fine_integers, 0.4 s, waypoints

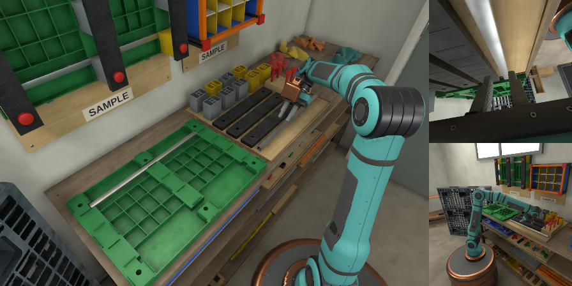R 547 -314 75, -8 72 -69, -99 -11 0, 27. Camera 88 510 788, 53 -48 -70, -67 -74 1
54665,-31352,7543,-18520,16593,7871,2660

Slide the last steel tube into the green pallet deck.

54398,-32557,7503,-18579,16618,7886,2660
